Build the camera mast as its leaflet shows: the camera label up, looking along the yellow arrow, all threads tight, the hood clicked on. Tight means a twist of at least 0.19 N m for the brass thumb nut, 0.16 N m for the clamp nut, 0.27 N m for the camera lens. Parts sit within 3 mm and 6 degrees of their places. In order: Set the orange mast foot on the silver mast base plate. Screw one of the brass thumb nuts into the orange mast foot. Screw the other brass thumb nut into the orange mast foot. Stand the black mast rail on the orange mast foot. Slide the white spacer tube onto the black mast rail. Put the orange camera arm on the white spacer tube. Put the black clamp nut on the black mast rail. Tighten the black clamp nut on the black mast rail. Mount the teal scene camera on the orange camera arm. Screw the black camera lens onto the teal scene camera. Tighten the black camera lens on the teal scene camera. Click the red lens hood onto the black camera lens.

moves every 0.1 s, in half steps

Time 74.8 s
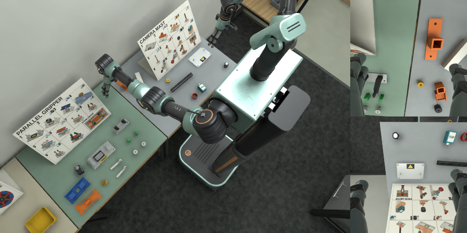C570 R573783470500600500436500423126t500425646i512574647m488574647e618658471 L429817407500600500564500577126t500575645i512426647m488426647e490750357

R503498496 L503498496
L504494491
L508488483
L513480468
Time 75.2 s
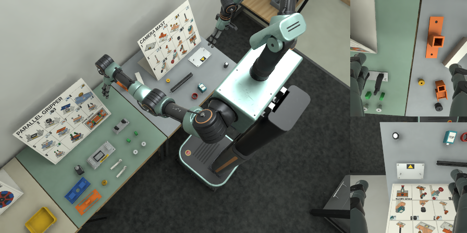C570 R573783470500600500436500423126t500425646i512574647m488574647e618658471 L430815405500600500564500577126t500575645i512426647m488426647e491752355

L518470453
L519468449
L515474458
L510484473
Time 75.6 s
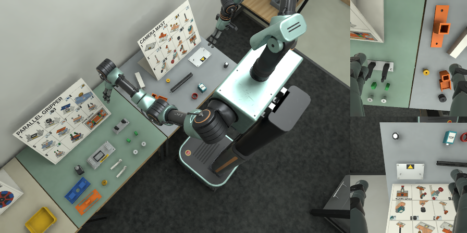C570 R574782470500600500436500423126t500425646i512574647m488574647e618658471 L433809396500600500564500577126t500575645i512426647m488426647e495762347

hold
hold
hold
hold
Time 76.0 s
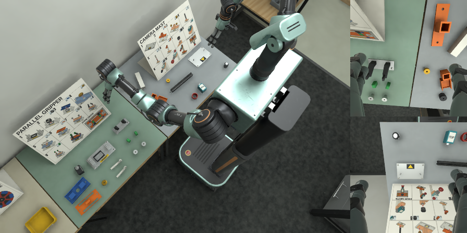C570 R573783470500600500436500423126t500425646i512574647m488574647e618658471 L433809396500600500564500577126t500575645i512426647m488426647e495762347

hold
hold
L501496494
hold
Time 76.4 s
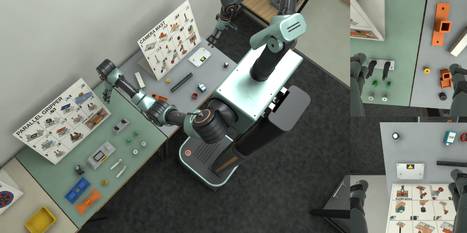C570 R573783470500600500436500423126t500425646i512574647m488574647e618658471 L433809395500600500564500577126t500575645i512426647m488426647e495762347

hold
hold
B499503506
B497511520
B494521538
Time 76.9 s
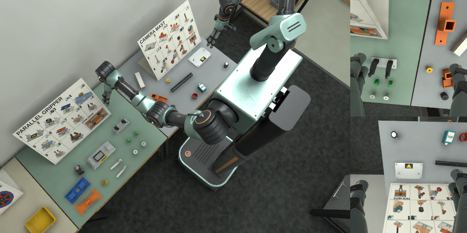C570 R570783469500600499438499421126t500425646i512574647m488574647e614658469 L432809390500600499562501579126t500575645i512426647m488426647e495762342

B492528551
R493492484 B491530556
L498500489 B491528553
B493523543
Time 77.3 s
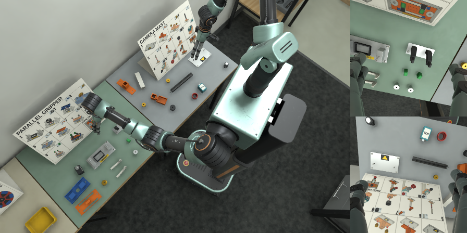C570 R545782448501600500452501412126t500425646i512574647m488574647e589657458 L421810348501600500548500588126t500575645i512426647m488426647e492762313

B496513524
B499506512
B500508517
B500517533
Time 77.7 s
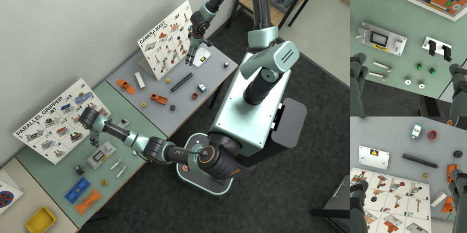C570 R538783443500600499458499409126t500425646i512574647m488574647e580658454 L421808335500600500542501591126t500575645i512426647m488426647e493762303

B499527548
B498532556
B498531554
B498526546
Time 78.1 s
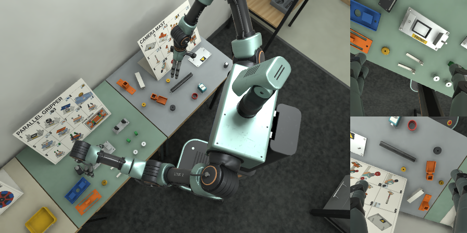C570 R514782420501600501472501404126t500425646i512574647m488574647e555657439 L416810295501600500527500596126t500575645i512426647m488426647e493762276

B499517529
hold
hold
hold
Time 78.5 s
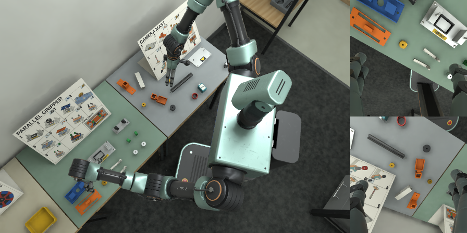C570 R510782413500600500477500403126t500425646i512574647m488574647e550659435 L418809284500600500523500597126t500575645i512426647m488426647e495762268

hold
hold
hold
hold
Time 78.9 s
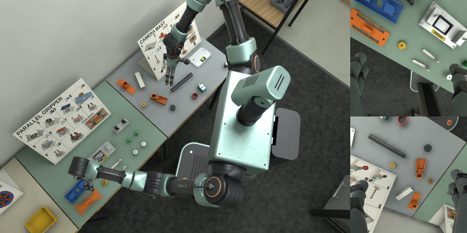C570 R509782413500600500477500403126t500425646i512574647m488574647e549658434 L417809284500600500523500597126t500575645i512426647m488426647e495762268

hold
hold
hold
R495498485489506506500t500506500i500494500m500494500
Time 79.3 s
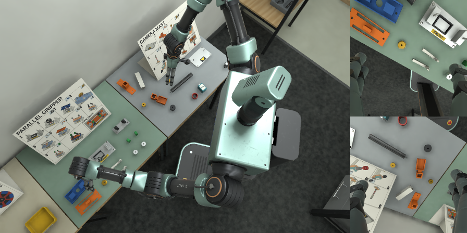C570 R510783414500600500477500403126t500425646i512574647m488574647e549658434 L418809285500600500523500597126t500575645i512426647m488426647e495762268

R483496464475512513500t500512500i500488500m500488500
R470490449459522522500t500511500i500489500m500489500
R457484440447530530500t500509499i500490499m500490499
R446472444442534535500t500507500i500489500m500489500
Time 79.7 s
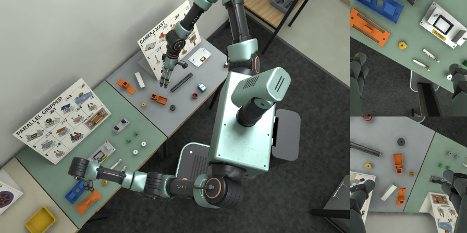C570 R502781403483595472465468412106t500438646i512561647m488561647e561667444 L417809284500600500523500597126t500575645i512426647m488426647e495762268

R440462453443534539500t500506500i500489500m500489500
R443458468449534536500t500506500i500488500m500488500
R447458479455532531500t500507500i500489500m500489500
R456460487464528527500t500507500i500489500m500489500
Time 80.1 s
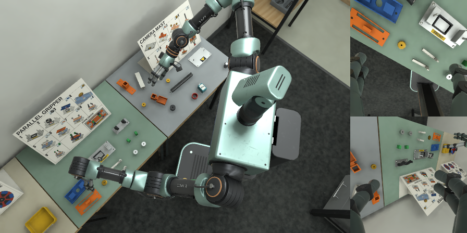C570 R488772395451569447459428444085t500445646i512547647m488547647e577687454 L418809284500600500523500597126t500575645i512426647m488426647e495762268

R473472494476520517500t500508500i500488500m500488500
R484480501483516513500t500508500i500488500m500488500
R487482503485514511500t500509500i500489500m500489500
R487480503486512509500t500509500i500495500m500495500
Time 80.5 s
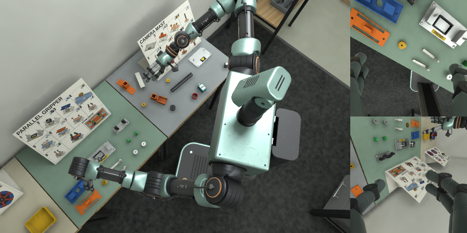C570 R482767394437555445461416461062t500455646i512534647m488534647e584698455 L417809284500600500523500597126t500575645i512426647m488426647e495762268

R489480504488512510500t500509500i500496500m500496500
R489482502488512510500t500512500e512522501
R487480501485514511500t500505499i500494499m500494499e508516500
R481476512479522514500t500503500i500499500m500499500e523546497
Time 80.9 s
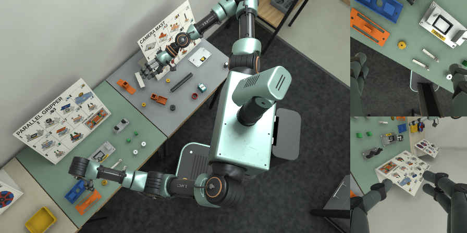C570 R478763396428544447464410474046t500466646i512529647m488529647e586703455 L417809284500600500523500597126t500575645i512426647m488426647e495762268

R471468529469534520500t500507499i500495499m500495499
R470464537462540523500t500503500i500502500m500502500
R478472536466536517500
R483480533471532512500
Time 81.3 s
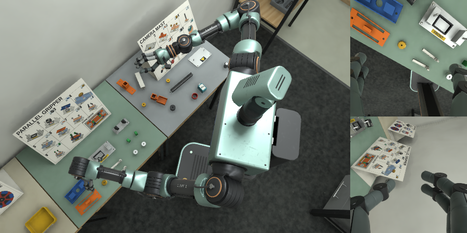C570 R471756403411521460474404506041t500470645i512528646m488528646e596724452 L418809284500600500523500597126t500575645i512426647m488426647e495762268

R486486530473530511500i500501500m500501500
R485492534469532510500
R486502546461542510500e524614436 Le498496500
R491514553451550508500e521632408
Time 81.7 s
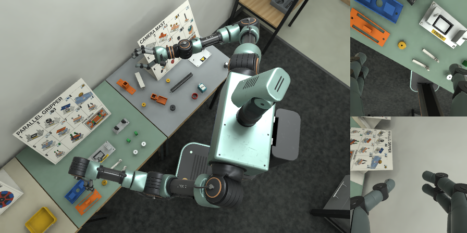C570 R466755412402507482487407535043t500470645i512529646m488529646e600744443 L417809284500600500523500597126t500575645i512426647m488426647e495763268

R497528544447548501500
R498546530444544496500
R496556509444536492500
R494564489443530490500
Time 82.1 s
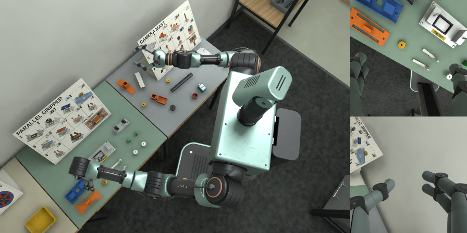C570 R464765420401509513503431572043t500470645i512529646m488529646e601769419 L418809284500600500523500597126t500575645i512426647m488426647e495762268

R493564466441522488500
R491556453446514486500
R493540456459508489500
R495526466475504493500
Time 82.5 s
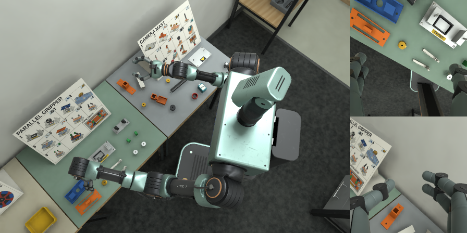C570 R462778412405525518508463593043t500470645i512529646m488529646e596781395 L417809284500600500523500597126t500575645i512426647m488426647e495762268

R499510485488500498500
hold
R504498503500500500500
hold
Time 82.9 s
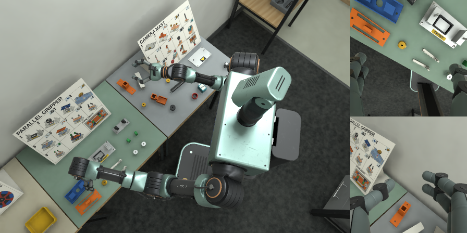C570 R462780410405527517508468594043t500470645i512529646m488529646e595782392 L417809284500600500523500597126t500575645i512426647m488426647e495762268

hold
hold
hold
R503496496
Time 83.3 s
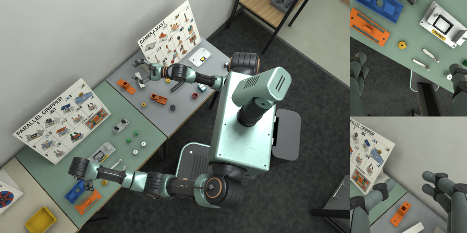C570 R462780410405527517508468594043t500470645i512529646m488529646e595782392 L417809284500600500523500597126t500575645i512426647m488426647e495762268

hold
hold
hold
R495500505502498488500 L493482494
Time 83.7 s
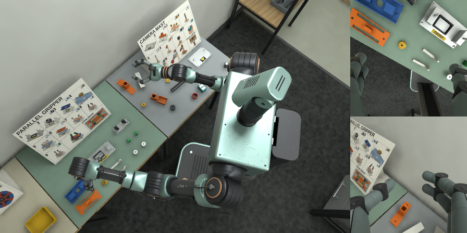C570 R462780410406528517508468594043t500470645i512529646m488529646e595782391 L417809284500600500523500597126t500575645i512426647m488426647e495762268

R487502512507496475500 L480462490
R476506517513490456500 L462438486
R464514523517484440500 L452420484
R457514530518480432500 L447410481
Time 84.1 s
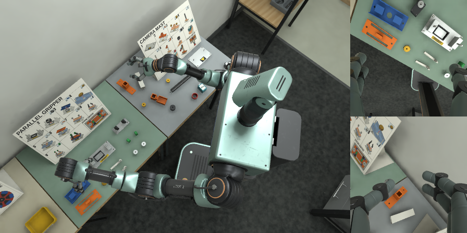C570 R455783414420558514486458590043t500470645i512529646m488529646e578782398 L408794281500600500523500597126t500575645i512426647m488426647e487753268

R457514530517476428500 L445410478
R460514526513472429500 L451414479
R460512526509470430500 L456416478
R466510524505470440500 L467436483
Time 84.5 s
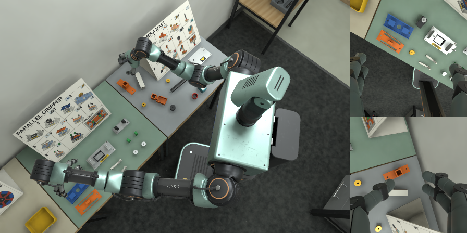C570 R446787420457590507447468578043t500470645i512529646m488529646e544774401 L397776276501600500523500597126t500575645i512426647m488426647e476734267

R469508522503472447500 L478454489
R473510521500476453500 L489472494
R476508517498478459500 L498484498
R478508516497480465500 L504494499
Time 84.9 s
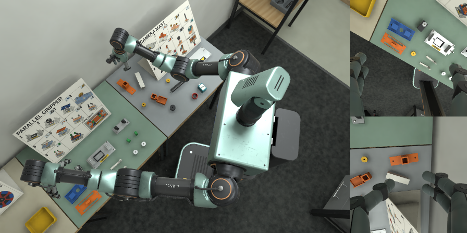C570 R440790424489599501425491566043t500470645i512529646m488529646e522757401 L394772275500600500523500597126t500575645i512426647m488426647e473724267

R484506509497486475500 L506498499
R491502506499490484500
R499502504500494492500
hold
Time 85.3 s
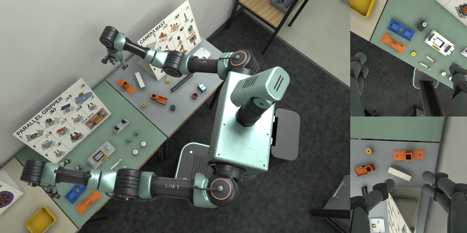C570 R438791426501600500420501561043t500470645i512529646m488529646e513746401 L393772275500600500523500597126t500575645i512426647m488426647e473724267

hold
hold
hold
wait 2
L508498500
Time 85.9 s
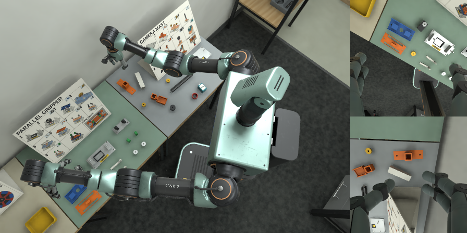C570 R438791426500600500421500561043t500470645i512529646m488529646e513746401 L394772275500600500523500597126t500575645i512426647m488426647e473724267

hold
hold
hold
R502500498 L504500499
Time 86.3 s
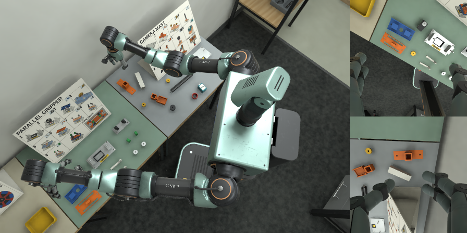C570 R438791426500600500421500561043t500470645i512529646m488529646e513746401 L394772275500600500523500597126t500575645i512426647m488426647e473725267

R502508498e496504499 L504508499e498500502
R502520498e496518499 L506520499e498514502
R504532499e496528499 L506532499e498526502
R502542498e496534499 L504542499e498532502
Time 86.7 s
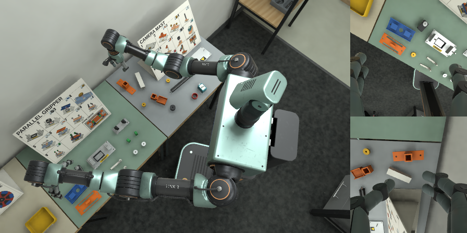C570 R438797426500600500421500561043t500470645i512529646m488529646e513751401 L394778275500600500523500597126t500575645i512426647m488426647e473729267

R502552498e496540499 L506552499e500538502
R504550499e496540499 L506550499e500538502
R504540501e496536499 L506540499e498534502
R504536501e496534501 L506536499e498532502
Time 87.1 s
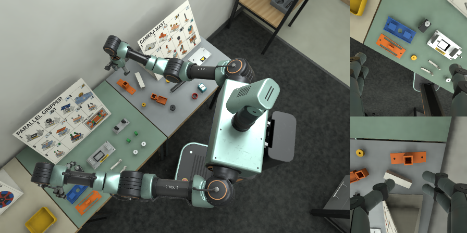C570 R438808426500600500421500561043t500470645i512529646m488529646e513761401 L394789275500600500523500597126t500575645i512426647m488426647e473739267

R504536499e496534499 L507536497e498530502
R502538498e496534499 L505538497e498530502
R502540498e496536499 L504542499e498532502
R502540498e496536499 L504540499e498534502
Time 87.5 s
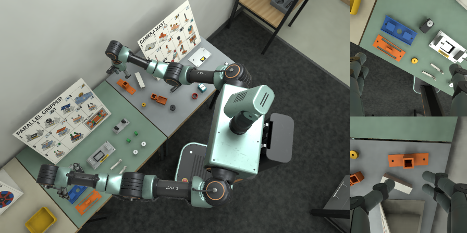C570 R438817426500600500421500561043t500470645i512529646m488529646e513770401 L394798275500600500523500597126t500575645i512426647m488426647e473749267

R502538498e496534499 L506536499e498532502
R504538499e496534499 L506536499e498532502
R504536499e496534499 L506538499e498530502
R504536501e496534501 L506538499e498532502
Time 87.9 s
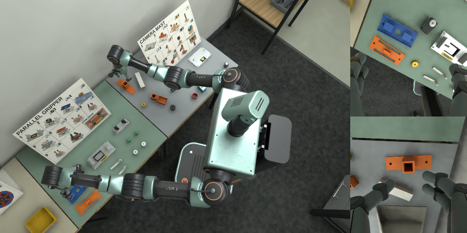C570 R438826426500600500421500561043t500470645i512529646m488529646e513779401 L394807275500600500523500597126t500575645i512426647m488426647e473758267

R502532500e496534501 L504532499e498530502
R502524500e494530501 L504522499e498524502
R502512498 L506512499
hold
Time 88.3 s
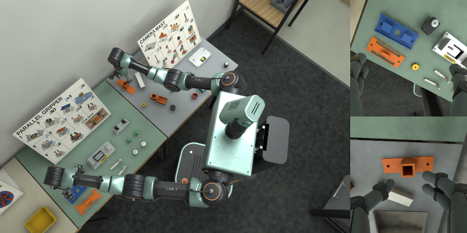C570 R438831426500600500421500561043t500470645i512529646m488529646e513786401 L394811275500600500523500597126t500575645i512426647m488426647e473765267

L506498499
hold
hold
hold
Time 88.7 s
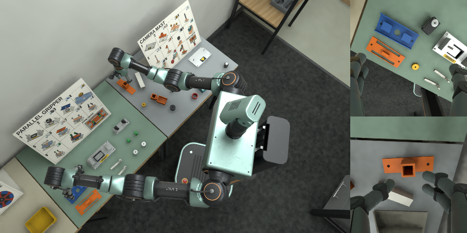C570 R438831426500600500421500561043t500470645i512529646m488529646e513786401 L394811275500600500523500597126t500575645i512426647m488426647e473764267

R502506498
R504514499
R504518499
R502516500
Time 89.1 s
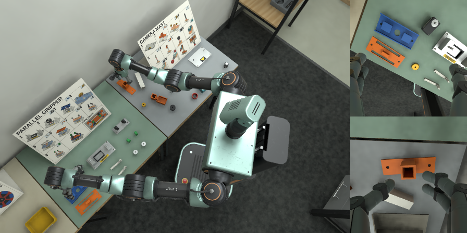C570 R438834426500600500421500561043t500470645i512529646m488529646e513786401 L394811275500600500523500597126t500575645i512426647m488426647e473764267

R502508500
hold
hold
hold
R503508496
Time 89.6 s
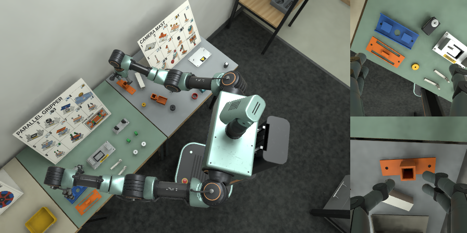C570 R438835426500600500421500561043t500470645i512529646m488529646e514787401 L394812275500600500523500597126t500575645i512426647m488426647e473764267

R501518496
R501528494
R501534494
R503536495
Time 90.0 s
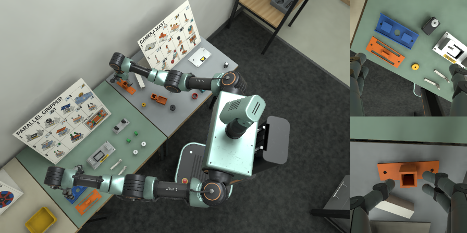C570 R438841425500600500421500561043t500470645i512529646m488529646e514787400 L394812275500600500523500597126t500575645i512426647m488426647e473764267

R503528496
R502518498
R502508500
hold
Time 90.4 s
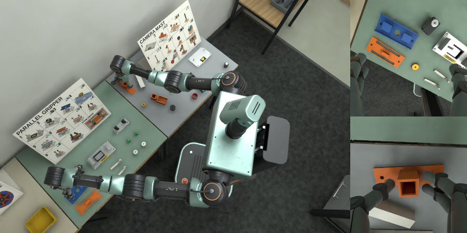C570 R438846425500600500421500561043t500470645i512529646m488529646e514787400 L394812275500600500523500597126t500575645i512426647m488426647e473764267

hold
R504498499t500504500i500496500m500496500
Rt500505500
Ri500496500m500496500
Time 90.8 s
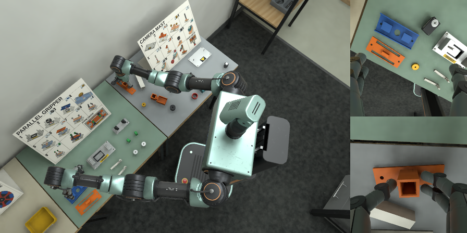C570 R438846425500600500421500561036t500473645i512526646m488526646e514788400 L394812275500600500523500597126t500575645i512426647m488426647e473764267

Rt500505500i500496500m500496500
Rt500505500i500496500m500496500
Rt500505500i500496500m500496500
Rt500505500i500496500m500496500
Rt500501500i500501500m500501500
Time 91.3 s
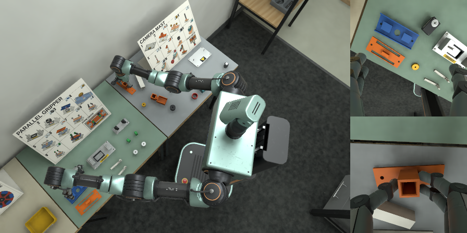C570 R438846425500600500421500561028t500478646i512523647m488523647e514788400 L394812275500600500523500597126t500575645i512426647m488426647e473764267

Rt500511496i500492498m500492498
Rt500521490i500484494m500484494
Rt500528486i500477491m500477491
hold
Ri500477491m500477491
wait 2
R504496499 L504496499
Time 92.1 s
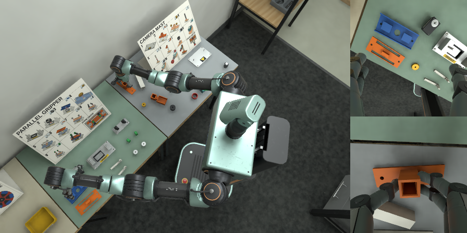C570 R438846425500600500421500561024t500481644i512521646m488521646e514788400 L394812275500600500523500597126t500575645i512426647m488426647e473764267

R504488499e496486499 L504488499e498482502
R502478500e496474501 L506478499e498472502
R502466500e496462501 L506468499e498462502
R504458499e496458499 L506458499e498454502
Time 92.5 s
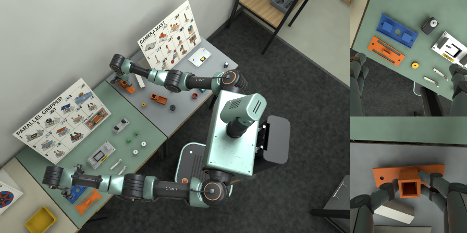C570 R438842425500600500421500561024t500481644i512521646m488521646e514784400 L394807275500600500523500597126t500575645i512426647m488426647e473760267

R504450499e496456499 L506450499e498450502
R504454499e496458499 L506454499e498452502
R502460498e496456499 L504460499e498454502
R502462498e496456499 L504462499e498454502
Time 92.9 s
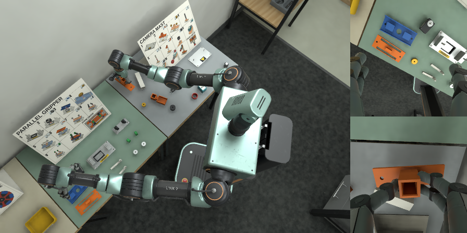C570 R438833425500600500421500561024t500481644i512521646m488521646e514776400 L394798275500600500523500597126t500575645i512426647m488426647e473752267

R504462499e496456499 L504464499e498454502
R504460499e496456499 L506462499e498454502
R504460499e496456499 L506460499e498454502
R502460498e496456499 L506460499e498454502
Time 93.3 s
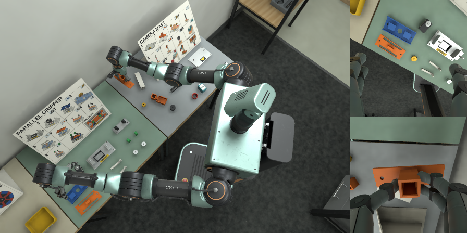C570 R438825425500600500421500561024t500481644i512521646m488521646e514768400 L394790275500600500523500597126t500575645i512426647m488426647e473744267

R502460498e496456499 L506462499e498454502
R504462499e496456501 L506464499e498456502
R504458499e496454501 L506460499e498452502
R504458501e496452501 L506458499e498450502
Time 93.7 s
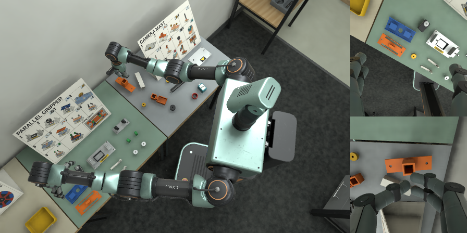C570 R438816424500600500421500561000t500499636i512506640m488506640e514760400 L394782275500600500523500597126t500575645i512426647m488426647e473735267

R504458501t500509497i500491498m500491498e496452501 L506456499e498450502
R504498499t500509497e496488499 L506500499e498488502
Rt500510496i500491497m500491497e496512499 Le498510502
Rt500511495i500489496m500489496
